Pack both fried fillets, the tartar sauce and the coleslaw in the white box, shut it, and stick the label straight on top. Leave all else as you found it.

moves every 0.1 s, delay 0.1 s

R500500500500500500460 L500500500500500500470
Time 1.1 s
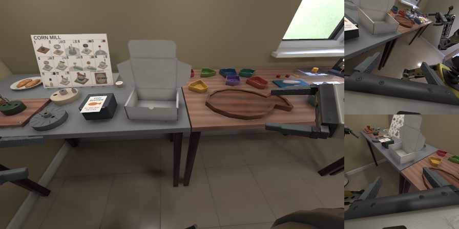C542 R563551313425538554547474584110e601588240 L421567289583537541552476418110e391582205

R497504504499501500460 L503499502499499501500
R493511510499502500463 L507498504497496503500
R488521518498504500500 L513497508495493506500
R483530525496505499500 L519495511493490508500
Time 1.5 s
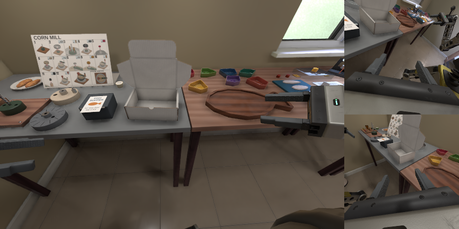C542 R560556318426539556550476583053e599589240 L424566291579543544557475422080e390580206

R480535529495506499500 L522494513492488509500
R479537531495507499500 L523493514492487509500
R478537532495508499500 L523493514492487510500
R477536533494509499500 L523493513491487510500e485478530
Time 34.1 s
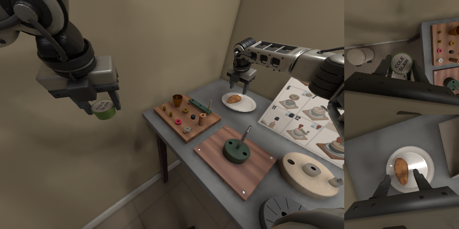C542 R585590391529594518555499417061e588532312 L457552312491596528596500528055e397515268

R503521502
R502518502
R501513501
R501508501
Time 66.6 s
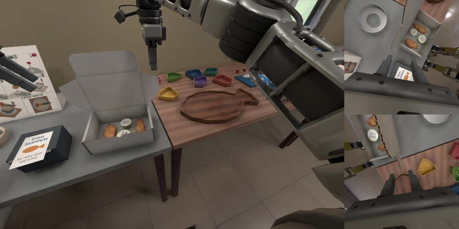C542 R483545363497600499474500597036e535510316 L403545331537590523551501414051e382525252

L486521523498519502500
L488518520499516502500
L490514515499512502500
L493508509500507501500
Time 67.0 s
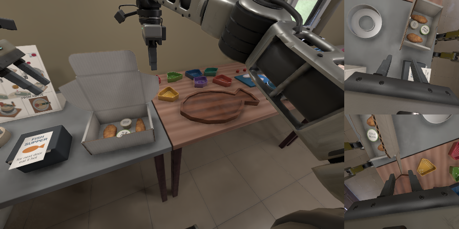C542 R483545363496600499474500597036e534510315 L398553339539591512529500404051e391524265

L496504505500503501500
L498502502500501501500
L500501501
hold
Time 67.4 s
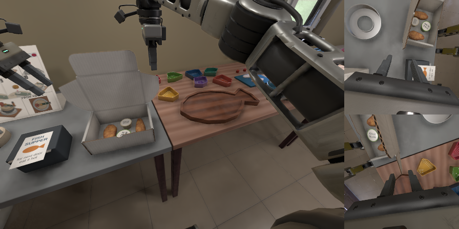C542 R483545363496600499475500597036e534510315 L397554340539592510526500403051e394523267

hold
R500507499500500500488 L508505502500500500473
R500515498 L516510504
R500520499 L521512506
R500521500 L520511506
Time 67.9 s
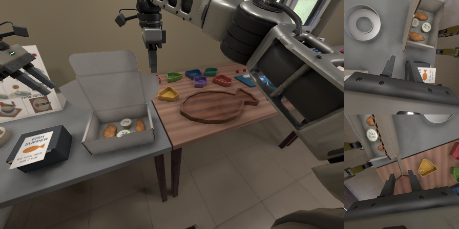C542 R483549363497600499475500597036e537513317 L401557341539592510526500403024e393526267

R499520500 L516508504
R499516500 L509504502
R499511499 L504502501
R500506499 L501501500
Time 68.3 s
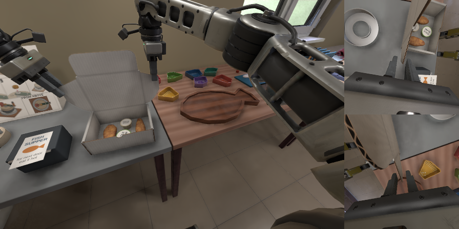C542 R482557363497600499475500597024e539516318 L407560343539592510526500403024e394527268

R500503500
hold
hold
hold
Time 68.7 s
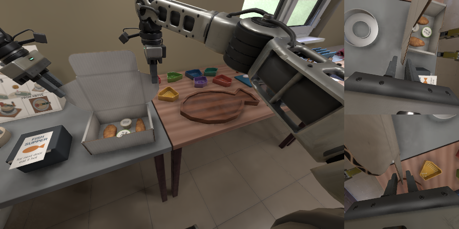C542 R482558363496600499475500597024e539517318 L407560343539592510526500403024e394528268

R500500500500500500492 L500500500500500500492
hold
R500500500500500500494
L500500500500500500493
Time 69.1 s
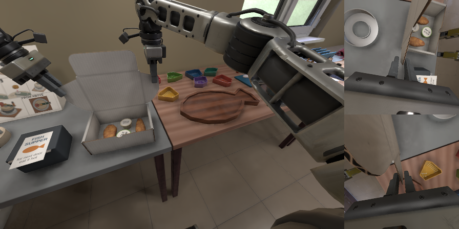C542 R482558363496600499475500597009e539517318 L407560343539592510526500403016e394528268

R500500500500500500497
L500500500500500500497
R500500500500500500497
L500500500500500500497
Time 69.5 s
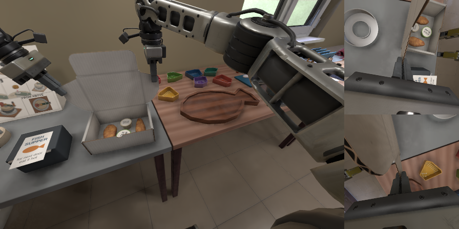C542 R482558363496600499474500597002e539517318 L407560343539592510526500403002e394528268

hold
hold
R500500500500502500500 L500500500500499500500
R500500498500505500500 L501500498500495500500
R501500496500509500500 L501500495500490500500
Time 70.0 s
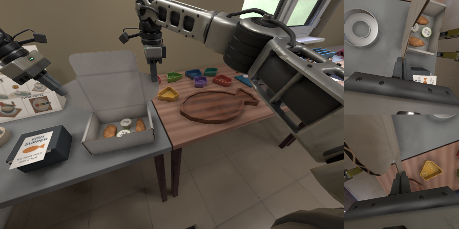C542 R482558362497600499478500597002e539517318 L407560342539592511529500404002e393528267

R501500494501514500500 L502500493501486500500
R500500493500517500500 L503500492500484500500e484501481
R500500493500518500500e508498500 L504500492500482499500
R500500493500518500500 L506500492500482499500
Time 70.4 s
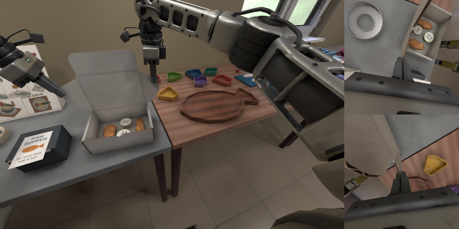C542 R483557360496600500500500600002e543516319 L409559339535591521550500413002e386528258

R499500493500519500500 L506500492500482499500
R499500492499519500500 L507500493500482500500
R498499492499519500500 L507500494500481500500
R497499492500519500500 L507500494500481500500
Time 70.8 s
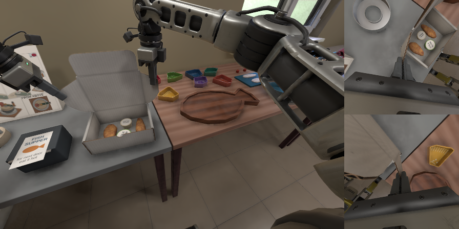C542 R482558356496600501528500596002e545516319 L411560336528591530572501430002e381529252

R497499493500518500500 L508500494500482499500
R496499493500518500500 L508500494499482500500
R496500493499519500500 L508500495499482500500
R495500493500519500500 L509500496500482500500
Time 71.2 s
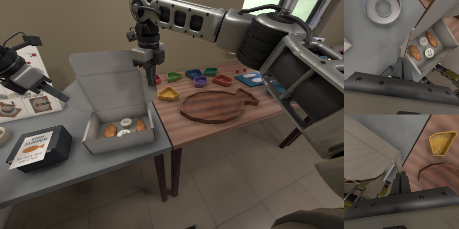C542 R481558353497600502553500585002e546515319 L414560334519591536588500452002e380528248

R495499493500518500500 L509500496500482500500
R494499494500518500500 L509500497500482500500
R494500495499518500500 L509500498500482500500
R494500495500518500500 L510500498500481500500
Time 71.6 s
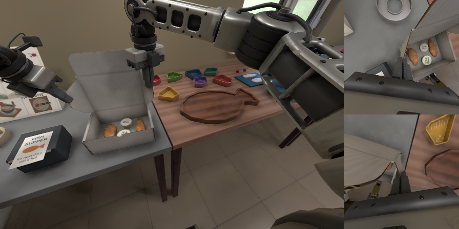C542 R479558351497600503574500567002e544515319 L418560332509591540597500478002e380527249

R494500495500518500500 L510499499500481500500
R493499495500518500500 L510500499500482499500
R493500495500518500500 L510500500500482500500
R493501495502518501500 L510501499502483500500
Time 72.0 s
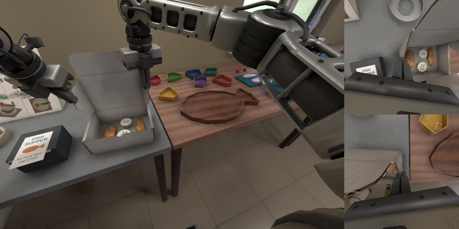C542 R476558349498600504589500545002e543514318 L422560332497591541600500506002e382526252

R494502493504518502500 L510502498504483500500
R496503491507515503500 L510504495508485501500
R498506489511512504500 L509507492511488502500
R500508487515508504500 L507510490515493503500
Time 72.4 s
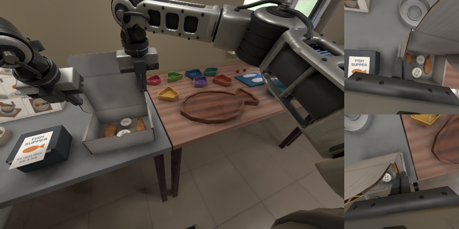C542 R474560345496599515597501524002e546513318 L426562330486586549596500528002e382526253

R502510487517503505500 L504512488517497504500
R503511487517500504500 L503513488517500505500
R504512488517499504500 L502514489516502505500
R504511489515498503500e510496499 L502513491514503505500
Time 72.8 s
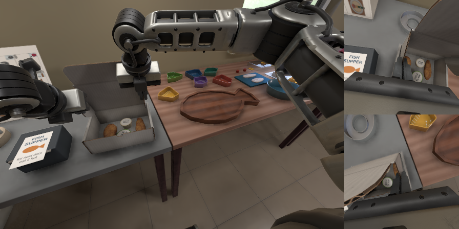C542 R476565339489590543597502522002e553512318 L428568325480567572596499528002e379532247

R503510491512497502500e506497499 L501511492511503504500
R502507494509497501500 L500508494508502503500
R501504497505498500500 L500506497505501502500
R500502499502499500500 L500503499502501501500
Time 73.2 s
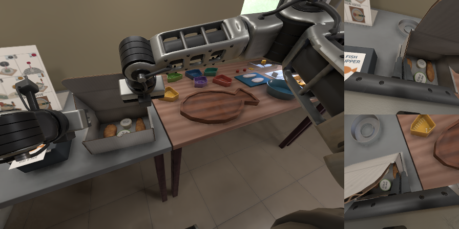C542 R477567337486584552597500526002e555511318 L428570323479558579597500526002e377536243

R500501500501500500500
hold
R500500500
hold
R500500500500500500540
R500500500500500500540
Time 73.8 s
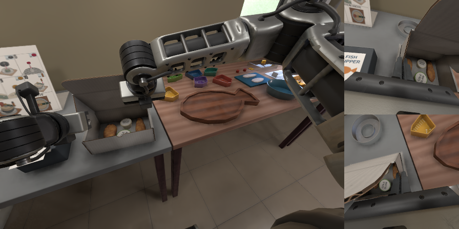C542 R477568337486584553597500526007e555511318 L428570322479557579597500526002e377537243

R500500500500500500540
R500500500500500500528
hold
hold
